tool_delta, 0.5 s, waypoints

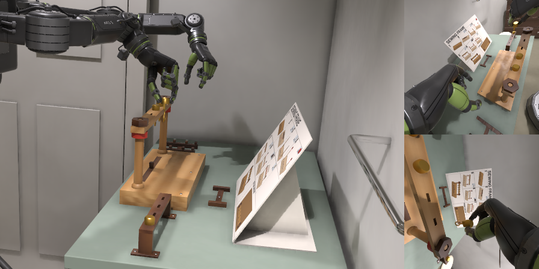R -81 270 1372, 15 81 -57, 94 7 34, 7, tips 15 32 124, 15 63 125, 7 45 63, -10 42 56, -22 42 51. L -7 278 1718, -25 94 -23, -68 0 74, 37, tips 15 -11 124, 15 -82 125, 6 -44 74, -10 -40 66, -21 -39 59. Base. Camera 547, 2 25 97, 100 -7 0

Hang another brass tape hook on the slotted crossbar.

R564490428491521499493t502517495i503482494r500500500l501500500 L501500500t500500500i500500500m499500500r500500500l500500500 B500500500
